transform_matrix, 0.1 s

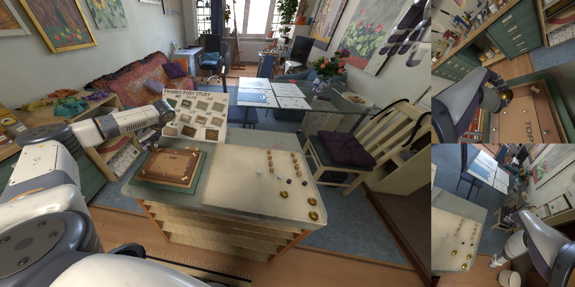R 591 -161 543, 0 0 -100, 100 0 0, 96, tips 15 -12 123, 21 106 124, 4 106 125, -13 107 122, -28 104 102. L 464 535 123, 1 0 -100, 55 -84 0, 16, tips 15 -29 124, 24 -60 125, 6 -60 125, -10 -43 56, -22 -42 51. Base. Head 25 41. Camera 126 35 598, 68 32 -66, 42 -91 0
right matrix: 0.000 1.000 0.000 0.591 1.000 0.000 0.000 -0.161 0.000 0.000 -1.000 0.543; gripper: 0.096; thumb: 0.015 -0.012 0.123; index: 0.021 0.106 0.124; middle: 0.004 0.106 0.125; ring: -0.013 0.107 0.122; little: -0.028 0.104 0.102
left matrix: 0.837 0.546 0.009 0.464 0.546 -0.837 0.003 0.535 0.009 0.003 -1.000 0.123; gripper: 0.016; thumb: 0.015 -0.029 0.124; index: 0.024 -0.060 0.125; middle: 0.006 -0.060 0.125; ring: -0.010 -0.043 0.056; little: -0.022 -0.042 0.051
base: 0.000 0.000 0.000
head: 0.433 0.720

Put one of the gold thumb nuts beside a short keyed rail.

right matrix: 0.001 1.000 0.000 0.591 1.000 -0.001 0.001 -0.161 0.001 0.000 -1.000 0.543
left matrix: 0.756 0.655 0.001 0.449 0.655 -0.756 -0.002 0.544 0.000 0.002 -1.000 0.110; gripper: 0.001; thumb: 0.016 -0.043 0.120; index: 0.023 -0.054 0.123; middle: 0.006 -0.054 0.122
